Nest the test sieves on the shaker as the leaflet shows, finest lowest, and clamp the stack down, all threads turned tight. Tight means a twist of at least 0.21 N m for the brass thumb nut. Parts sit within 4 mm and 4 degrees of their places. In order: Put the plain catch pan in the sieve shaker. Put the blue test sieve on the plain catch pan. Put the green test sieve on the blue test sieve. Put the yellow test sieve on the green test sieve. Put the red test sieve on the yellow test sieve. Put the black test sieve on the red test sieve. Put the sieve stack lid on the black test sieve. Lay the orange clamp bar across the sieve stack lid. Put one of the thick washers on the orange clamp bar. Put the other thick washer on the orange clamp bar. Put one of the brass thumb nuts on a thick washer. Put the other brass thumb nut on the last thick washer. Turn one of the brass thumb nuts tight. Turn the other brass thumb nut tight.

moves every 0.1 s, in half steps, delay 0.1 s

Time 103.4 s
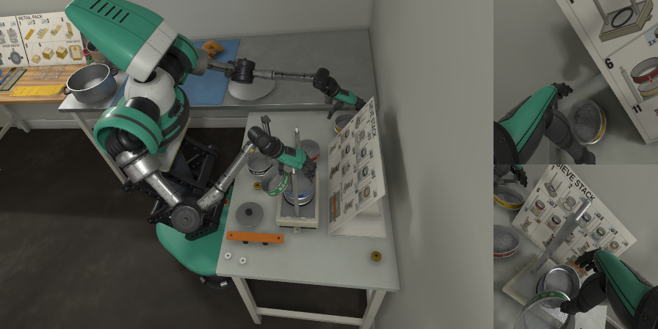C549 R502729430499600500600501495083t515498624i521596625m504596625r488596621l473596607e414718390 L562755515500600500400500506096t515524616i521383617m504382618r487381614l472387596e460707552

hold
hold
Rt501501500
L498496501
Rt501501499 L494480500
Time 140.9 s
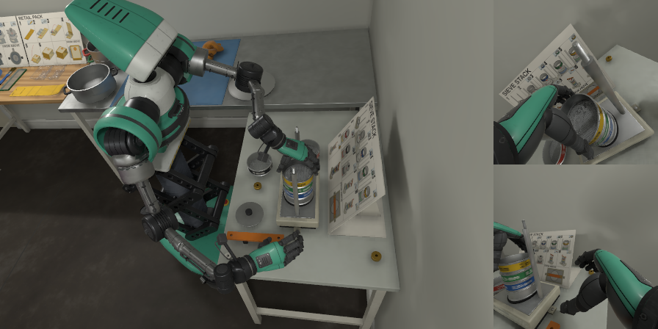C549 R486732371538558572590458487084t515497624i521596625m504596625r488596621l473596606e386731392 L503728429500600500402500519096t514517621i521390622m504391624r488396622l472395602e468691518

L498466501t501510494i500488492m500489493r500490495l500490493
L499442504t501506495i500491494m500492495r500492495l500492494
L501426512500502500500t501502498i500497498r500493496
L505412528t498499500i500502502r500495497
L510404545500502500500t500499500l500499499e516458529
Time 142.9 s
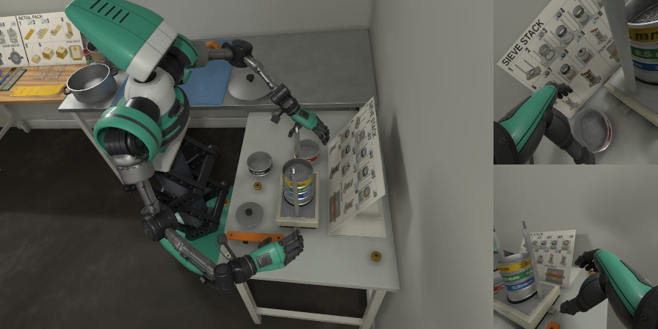C549 R486732371538558572590458487084t515497624i521596625m504596625r488596621l473596606e386731392 L517750483500600501410499543096t515524616i521382617m504381618r487381614l472386595e458697570

L500538515498508501500
L500520508499504498500
L499510504
L498502501500500500500
L500500500
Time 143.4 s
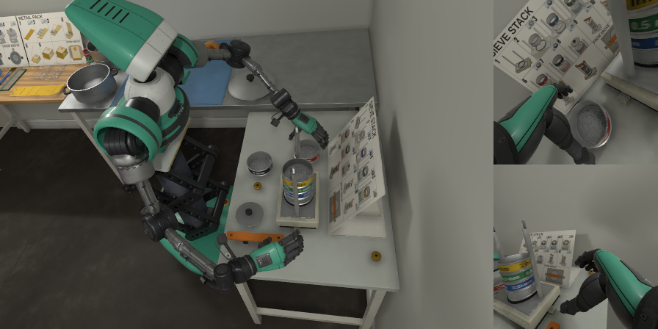C549 R486732371538558572590458487084t515497624i521596625m504596625r488596621l473596606e386731392 L517756485500600500411500547096t515524616i521382617m504381618r487381614l472386595e456699572

Le504492501
hold
hold
hold
L496512499499508498500
L494526500499516498500
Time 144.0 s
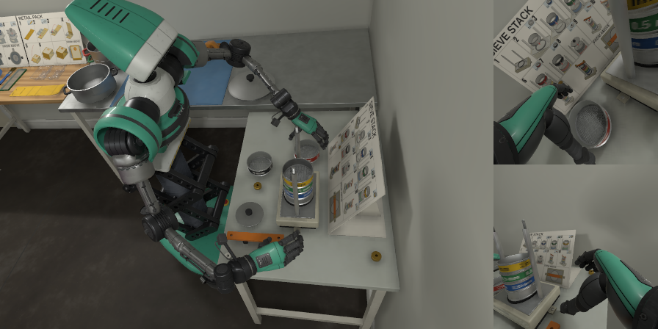C549 R486732371538558572590458487084t515497624i521596625m504596625r488596621l473596606e386731392 L517756485500600500412500547096t515524616i521382617m504381618r487381614l472386595e456698572

L494540502500514500500
L499540502t500499501i500504503m500503502r500502502l500503502
L500538500500502500500t500495503i500506504m500505504r500505503l500504503
L500528500m500505503r500505503
L498518501t500496502m500504502r500504502
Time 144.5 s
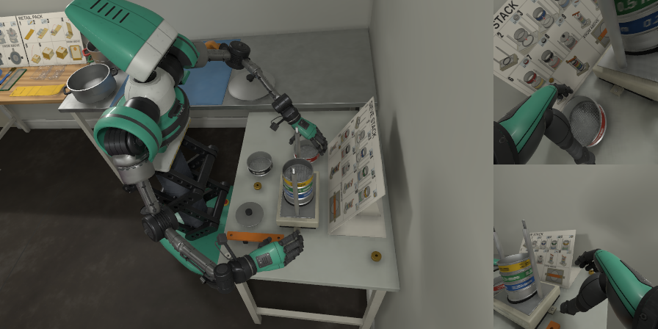C549 R486732371538558572590458487084t515497624i521596625m504596625r488596621l473596606e386731392 L516765485500600500416500554096t515522618i521386620m504385621r488384617l473391599e455701572

Lm500501500
Lt500497500i500504501m500502500
Lt500502499i501500500m500501501
Lt500500501i500499499l499498499
Lt500496503i500505503m500504503r500504503l499506504
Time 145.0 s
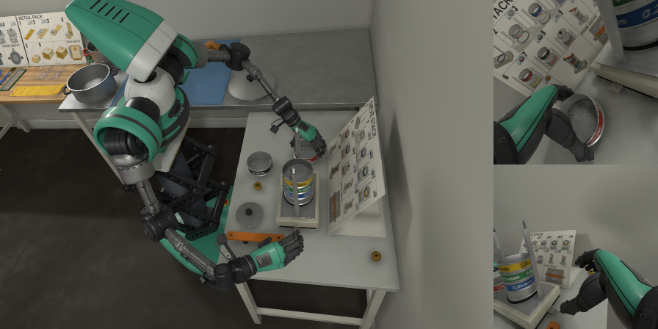C549 R486732371538558572590458487084t515497624i521596625m504596625r488596621l473596606e386731392 L516767485500600500416500554096t515519619i521389621m504388622r488387618l473392600e455701572

Lt500489505i500512504m500510503r500510504
Lt500487504i500513504m500513503r500511503l500510506
Lt500499500i501500500m500511501r500511501l500504502
L500500500t500492502i499500500m500497499r500501500l500499500
Lt500482505i499505502m500499500
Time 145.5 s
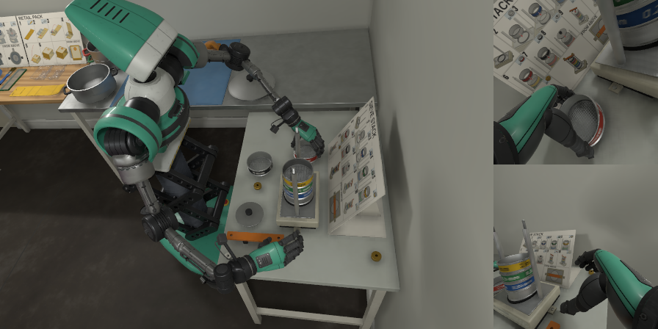C549 R486732371538558572590458487084t515497624i521596625m504596625r488596621l473596606e386731392 L516767485500600500416500554096t515516621i521393623m504396625r488400621l472400605e455701572

Lt500472506i499512504m500502501
Lt500473505i500515504m500507501
Li499518505m500509501r500501500
Lt501475504i499519505
hold
Lr500504501
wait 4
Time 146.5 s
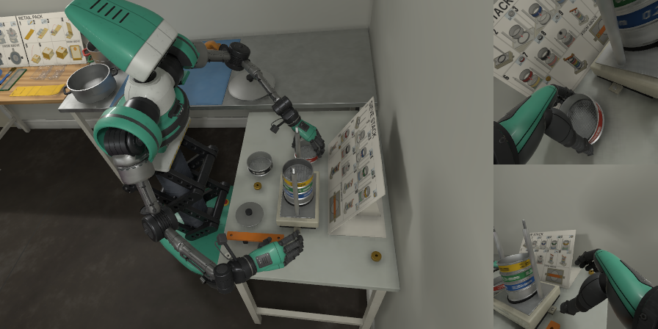C549 R486732371538558572590458487084t515497624i521596625m504596625r488596621l473596606e386731392 L516767485500600500416500554096t515512623i521392623m504394625r487398622l472399604e455701572

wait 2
L500498500
L500494500
L500488500
L500478500
L498458499
L490438494
L474426482
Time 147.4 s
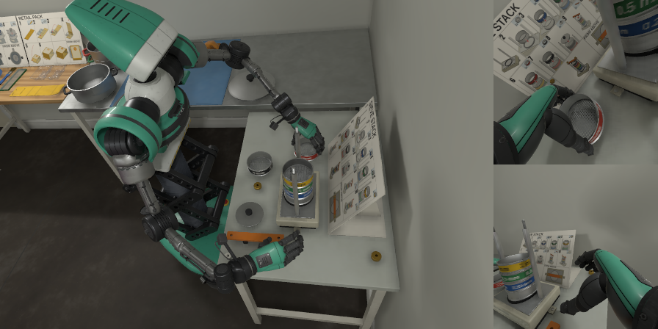C549 R486732371538558572590458487084t515497624i521596625m504596625r488596621l473596606e386731392 L515759485500600500416500554096t515512623i521392623m504394625r487398622l472399604e455699573

L456424466500498500500
L437428453500496500500t499475504m501508501e514486490
L425432446500496500500
L420434441501496502500
L417436440501496502500
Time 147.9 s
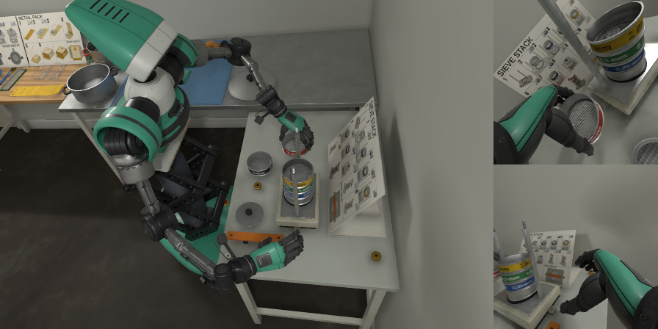C549 R486732371538558572590458487084t515497624i521596625m504596625r488596621l473596606e386731392 L500742474501600500414501551096t515512623i521392623m504394625r487398622l472399604e458696570

L423432436
L428432433500496500500
L437428428e538490419
L448428423501496502500e541482406
L463426417
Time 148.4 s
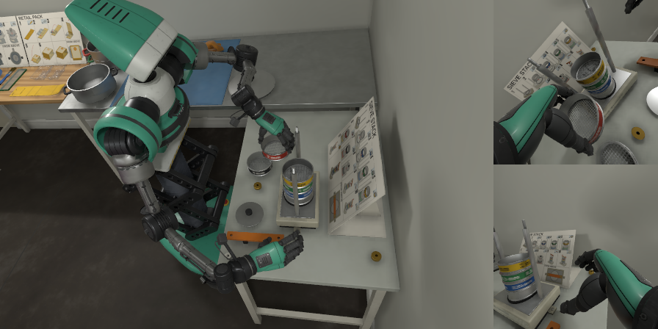C549 R486732371538558572590458487084t515497624i521596625m504596625r488596621l473596606e386731392 L483724457501600500412501548096t515512623i521392623m504394625r487398622l472399604e466695553

L478428411501498502500
L507440411500498500500
L535456414t499476504i498519504r501503501
L564482431
L581500447
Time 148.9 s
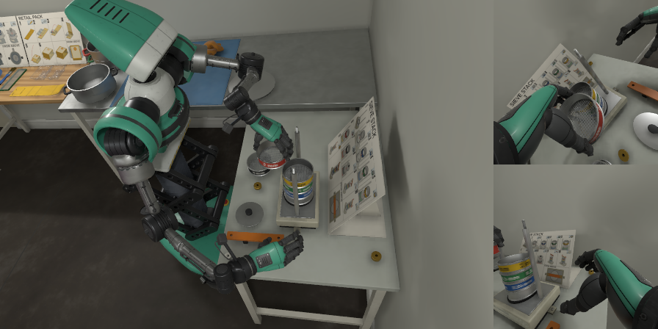C549 R486732370538558572590458487084t515497624i521596625m504596625r488596621l473596606e386731392 L486712436500600500412499547096t515513623i521394624m504394625r488399622l472399604e471689529

L583512463i499516504m501507501
L569512473e500488477
L549510483
L531506492
L515504496
